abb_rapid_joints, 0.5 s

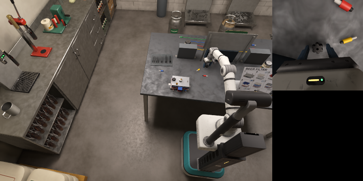R joints -6 64 52 0 64 -17, 781 77 22, 0 0 -100, -39 92 0, 60. Torso joints 507. Base. Camera -507 605 1493, 52 12 -85, 13 -99 -6
MoveAbsJ [-6.0,63.5,52.3,0.1,64.3,-17.0], vmax, fine, tool0;
g_MoveTo 59.5;
Set_torso [507.4];
Set_base [0.0,0.0,0.0];

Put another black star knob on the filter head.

MoveAbsJ [-6.0,63.6,52.2,0.1,64.2,-17.1], vmax, fine, tool0;
g_MoveTo 20.3;
